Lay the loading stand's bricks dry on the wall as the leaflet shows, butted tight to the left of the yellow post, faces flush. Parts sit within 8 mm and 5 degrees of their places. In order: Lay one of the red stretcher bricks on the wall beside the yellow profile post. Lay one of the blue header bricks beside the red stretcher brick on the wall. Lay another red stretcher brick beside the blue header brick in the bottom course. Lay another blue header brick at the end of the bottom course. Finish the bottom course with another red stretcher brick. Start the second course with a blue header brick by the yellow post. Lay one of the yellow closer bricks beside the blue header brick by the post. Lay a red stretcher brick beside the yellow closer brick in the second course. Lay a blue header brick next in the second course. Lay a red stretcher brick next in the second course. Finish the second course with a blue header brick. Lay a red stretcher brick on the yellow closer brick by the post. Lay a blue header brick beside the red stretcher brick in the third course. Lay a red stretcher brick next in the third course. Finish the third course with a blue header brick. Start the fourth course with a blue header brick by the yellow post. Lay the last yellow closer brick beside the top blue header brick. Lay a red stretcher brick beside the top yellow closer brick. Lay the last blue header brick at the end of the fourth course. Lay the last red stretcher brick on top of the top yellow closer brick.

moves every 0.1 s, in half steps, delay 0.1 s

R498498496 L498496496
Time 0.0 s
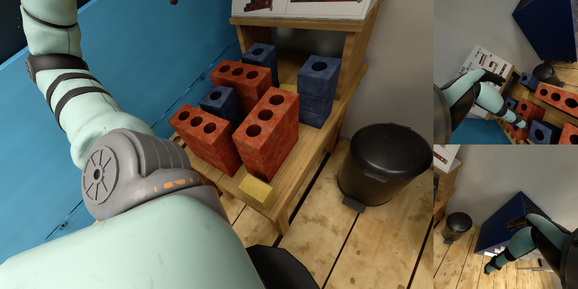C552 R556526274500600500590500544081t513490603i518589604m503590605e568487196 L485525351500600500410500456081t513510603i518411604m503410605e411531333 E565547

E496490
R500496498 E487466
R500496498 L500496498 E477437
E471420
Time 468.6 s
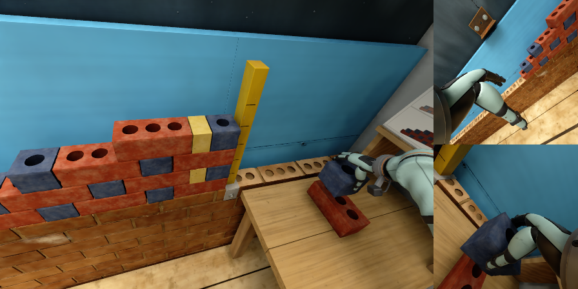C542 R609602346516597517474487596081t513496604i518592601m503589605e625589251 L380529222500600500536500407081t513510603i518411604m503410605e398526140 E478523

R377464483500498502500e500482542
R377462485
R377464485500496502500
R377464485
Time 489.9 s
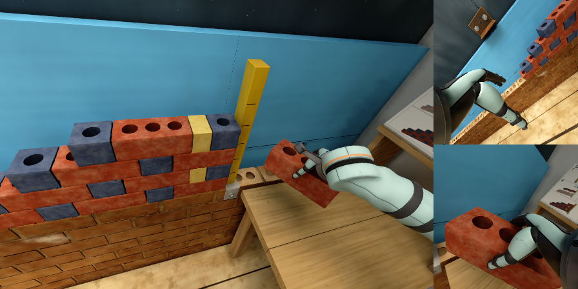C542 R572592343480591535568487572081t511496604i517591601m502590605e626569268 L380528221500600500535500407081t513510603i518411604m503410605e398526139 E478523

R440398493502462500500e494456530
R442398495502462500500e490454533
R440398495502462502500e492452531
R436402496502464502500e486444535
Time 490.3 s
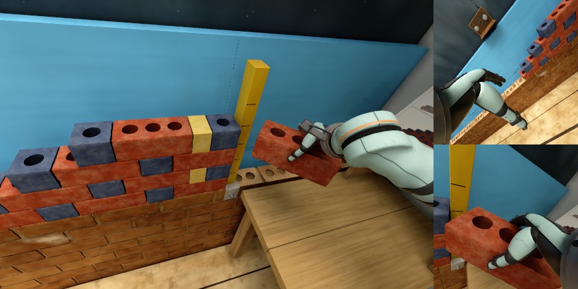C542 R558573342471591528545487588081t511496604i517591601m502590605e625561275 L380529221500600500535500407081t513510603i518411604m503410605e398526139 E478523

R426412494502464500500e480444541
R416426495502464500500e473454548
R408444497502466502500
R400460499502466504500
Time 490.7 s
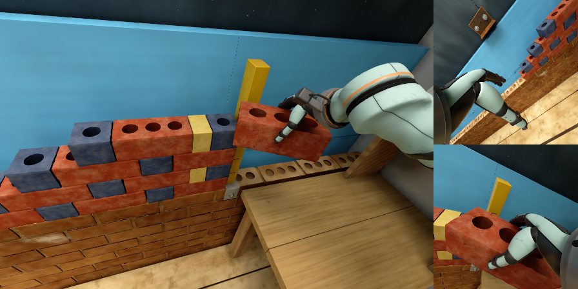C542 R538559341464591519517486598081t511496604i517591601m502590605e617548287 L380529221500600500536500407081t513510603i518411604m503410605e398526139 E478523

R394474502502466502500
R392482504502468502500e418550581
R394488510502470502500e416552571
R401494517502474502500e413542559
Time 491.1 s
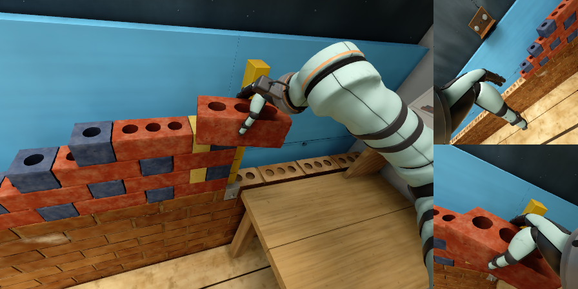C542 R518558341460591511496486599081t511496604i517591601m502589605e605554298 L380529221500600500535500406081t513510603i518411604m503410605e398526139 E478523

R417492527502478502500e422534544
R436492536502482502500e438528529
R459492548502484502500e449524521
R477492559502488502500e459520514
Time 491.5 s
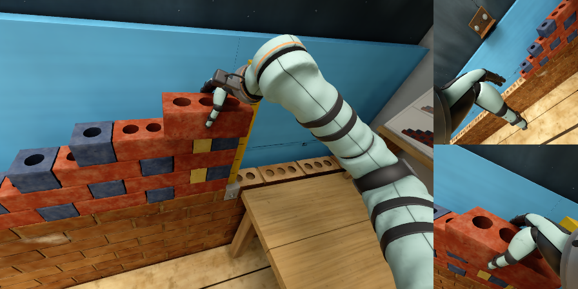C542 R501560348458591504481486597081t511496604i517591601m502589605e588562308 L380529221500600500535500407081t513510603i518411604m503410605e399526139 E478523

R493494560502494502500e472516510
R505496552e482512505
R512498533e494512500 L502496494
R513496517e500508496
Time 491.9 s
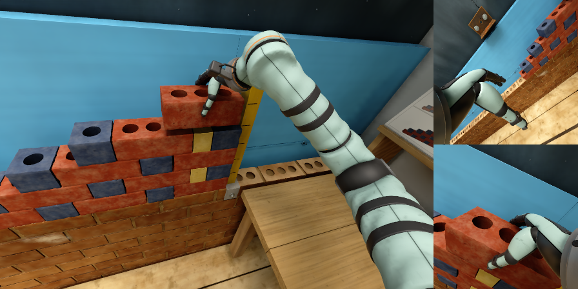C542 R499562361458591502477487596081t511496604i517591601m502590605e581565309 L381528221500600500535500406081t513510603i518411604m503410605e399526138 E478523

R508496504e502508496
R504492498e500506498
Re498502500
R502484496502500500500
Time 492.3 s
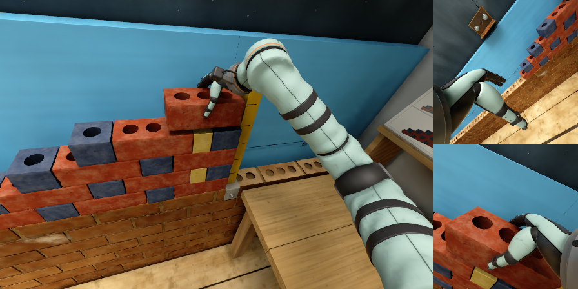C542 R500565363457590503477486596081t510496604i517591601m502590605e581567309 L380528221500600500535500406081t513510603i518411604m503410605e399526139 E478523

hold
hold
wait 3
R506484494
hold
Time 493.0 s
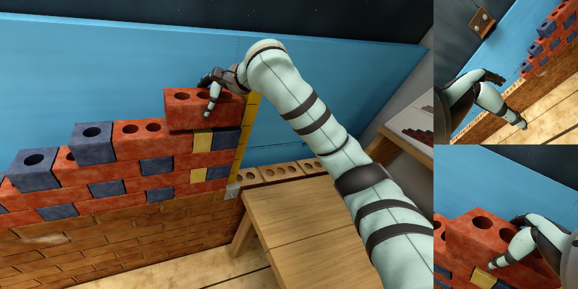C542 R500565363457590503477486596081t510496604i517591601m502590605e581567309 L380529221500600500535500406081t513510603i518411604m503410605e399526138 E478523

R504484496
hold
hold
R512494495504498500500
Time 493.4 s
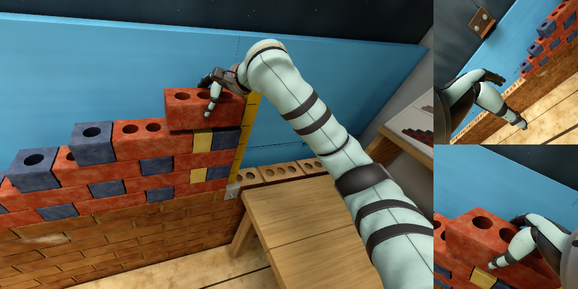C542 R500565363457590503477486596081t510496604i517591601m502590605e581567308 L380529221500600500535500406081t513510603i518411604m503410605e399526138 E478523

R520502499
R518502499
R512496497
R506492496
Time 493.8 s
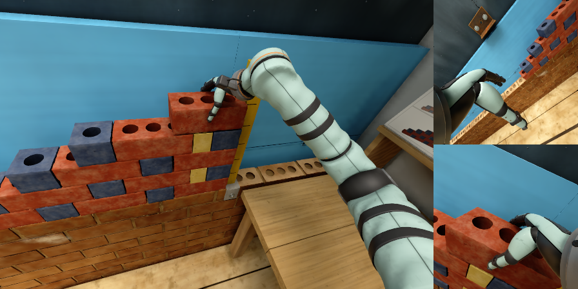C542 R503568364457590504476485596081t510496604i517591601m502590605e584569307 L380528221500600500535500406081t513510603i518411604m503410605e399526138 E478523

R502500496t502524501i500485504m501488501
Rt501508502i500495502m500496501
Rt500499500i500500499m500501500
Rt500499500i500501499m500502499
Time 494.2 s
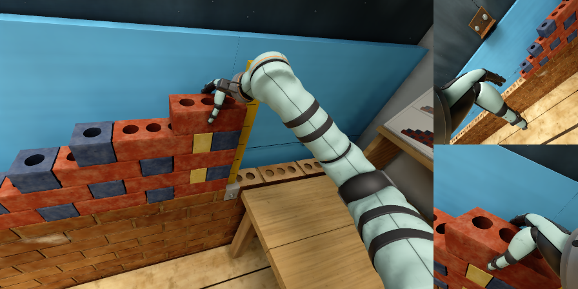C542 R503569364457590504476484596081t511494604i517592601m502590605e584570307 L380529221500600500535500407081t513510603i518411604m503410605e399526139 E478523

Rt500499500i500501499m500502499
Rt500498500i500502499m500502499
Rt500497499i500503498m500503498
Ri500503498m500503498
Rm500501499
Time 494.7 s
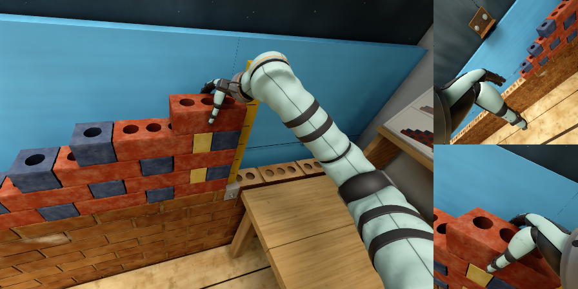C542 R503569364457590504476484596081t510491603i517596599m502594604e584570308 L380529221500600500535500406081t513510603i518411604m503410605e398527140 E478523

Rt501495498i500502499m501500500
Rt502494498i501502500
Rm501499500
Ri501500501
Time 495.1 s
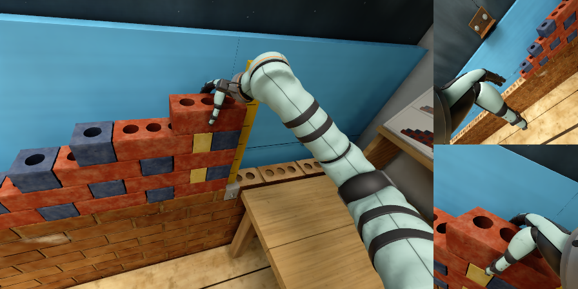C542 R503569364457590504476484596081t511487602i517598597m503595603e584571308 L380529221500600500535500406081t513510603i518411604m503410605e398526140 E478523

Ri500498502
Ri500497503
Ri500496503
Ri500496502
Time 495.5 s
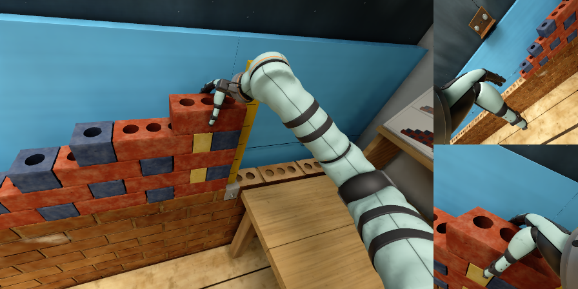C542 R503569364457590504476484596081t512485601i518598600m503594603e584571308 L380529221500600500535500406081t513510603i518411604m503410605e398526140 E478523

Ri500496502
Ri500496502
R502492496t500494497i500503498m500506497
R500482496t500493496i500504496m500507496
R493470490i500505496
R483458483t500498498i500503498
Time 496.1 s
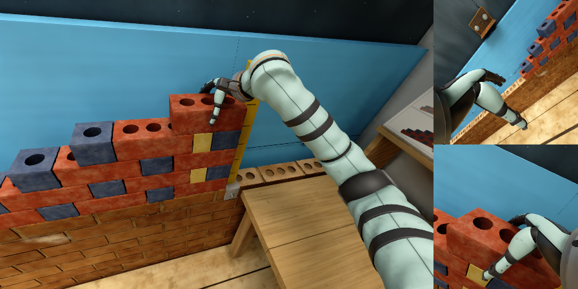C542 R503568364457590504476484596081t512481599i518598599m503598600e584570308 L380529221500600500535500406081t513510603i518411604m503410605e398526140 E478523

R466458468i500501500
R447464451
R433472442
R426478436
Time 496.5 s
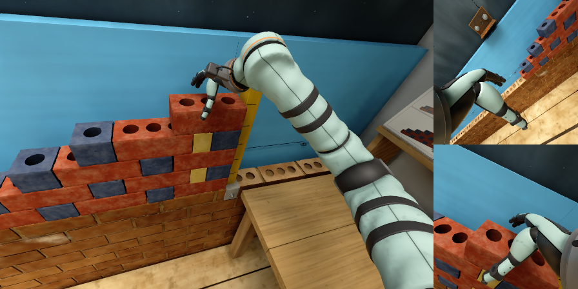C542 R496560357457590504476484596081t513479597i518600597m503601599e579565311 L380529221500600500535500407081t513510603i518411604m503410605e398526140 E478523

R426480432
R426480432
R426478434
R428472436
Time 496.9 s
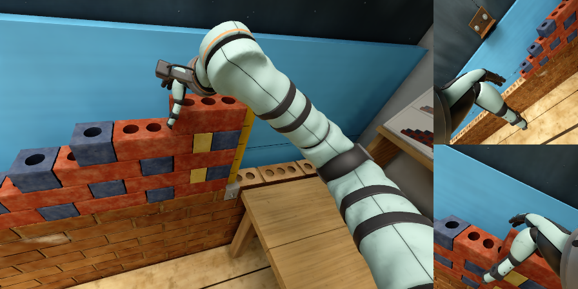C542 R480557342457590505476484596081t513479597i518600598m503601599e568560314 L380529221500600500535500407081t513510603i518411604m503410605e398526140 E478523

R439470443
R449470453
R464476464
R479484477
